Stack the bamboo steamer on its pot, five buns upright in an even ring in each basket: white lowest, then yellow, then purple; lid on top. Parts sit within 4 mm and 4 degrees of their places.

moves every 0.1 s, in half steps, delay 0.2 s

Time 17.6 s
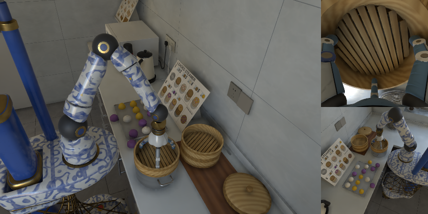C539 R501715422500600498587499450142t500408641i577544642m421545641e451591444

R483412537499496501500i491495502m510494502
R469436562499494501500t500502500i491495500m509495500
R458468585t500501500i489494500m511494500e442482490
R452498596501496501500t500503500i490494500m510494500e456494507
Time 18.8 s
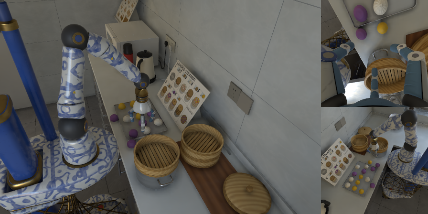C539 R481702463500600497591499458089t500440647i543524647m458524646e423585448

R450532596504494501500t500510500m502499500e476528550
R452534594503494500500t500501500
R454536595t500506499i489494498m510494498
R454542595503496500500t500503500i499499500m501500500
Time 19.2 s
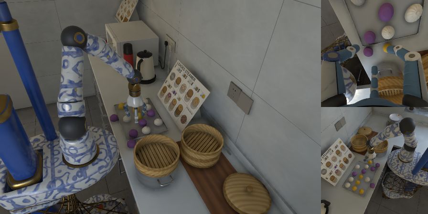C539 R470710486500600498593499462068t500454647i535520647m465520647e418591459

R454546592503494500500t500505500
R457554586503494500500t500503500
R462560578504494501500
R472560557i501501500m499500500
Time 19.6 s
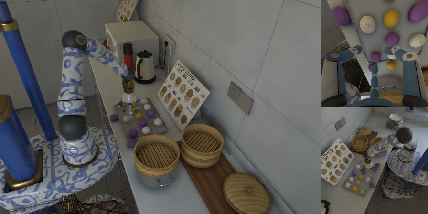C539 R460718505501600498594499465060t500459647i532518646m468519646e413599470

R485552533503498500500
R494530511503498500500
R500512503
hold
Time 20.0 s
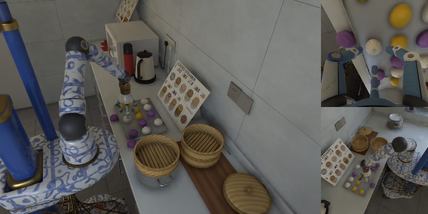C539 R453731518500600499595499468061t500461646i533519647m467519646e412609479

hold
R499520496
R496542493t500503500i498499500m502499500
R497548494t500508500i493496500m507496500e504528521
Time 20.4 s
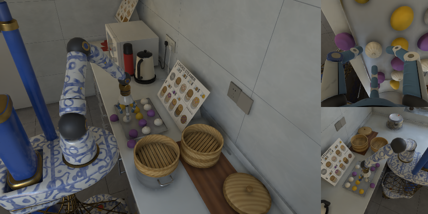C539 R453732518500600500595500468062t500461646i534519647m467519646e413610480

R499540496t500512500i490494500m510494500
R500524497t500508500i493496500m507496500
Rt500502499i496498499m504498499
Rt500504498i494496497m506497497
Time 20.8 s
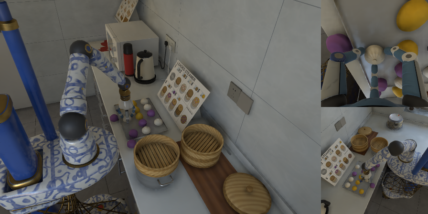C539 R452741517500600500595500468048t500468647i528516647m472516647e414615484

hold
Ri494497498
Rm505497499
R500496500
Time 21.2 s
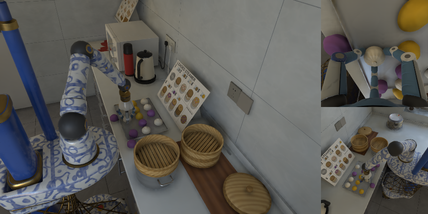C539 R453742517500600500595500468047t500468646i528516646m473515646e414615484

R500474497
R501448493
R510430470499498501500
R522426443496496501500
R534434421494494503500
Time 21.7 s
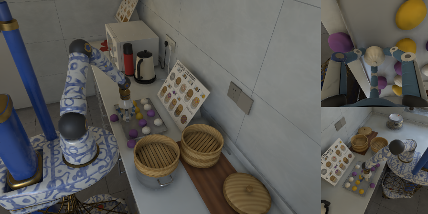C539 R453738516500600500595500468047t500468646i527516646m472516646e413612481

R536448406493492504500
R538454402493492504500
R541454399493492504500
R541456399493492504500e518464450
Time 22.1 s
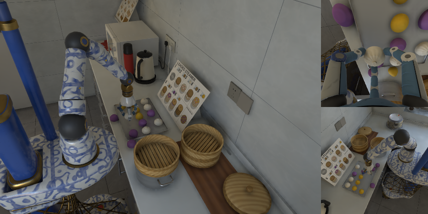C539 R459723501498600498596501472047t500468646i527516646m472515646e416599471

R539456401493492504500
R539456404493492504500
R541454402493494504500
R541454399493494504500
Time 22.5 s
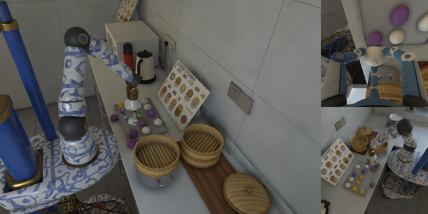C539 R467713480496600494598503478047t500468646i527516646m472515646e421591459

R539456401492492503500
R541456399492492503500
R541458399493492504500e511484458
R542460398493492504500
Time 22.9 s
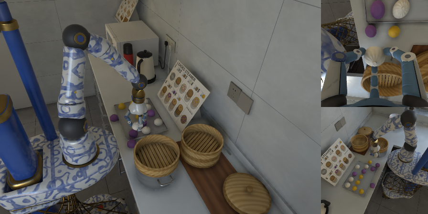C539 R476704459493599491598505483047t500468646i527516646m472515646e425584446

R542464398493492504500i495496499m506497498
R542470395493492504500
R542480395493494504500
R542502398493494504500
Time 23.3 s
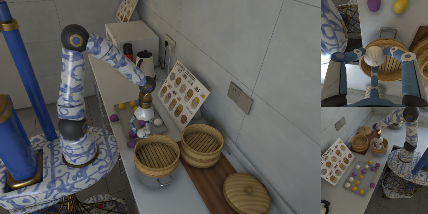C539 R484696438491599487599508489047t500468646i527516646m473516646e428581437

R539526406494492503500
R527544436494494503500
R514550466496496501500
R506532489
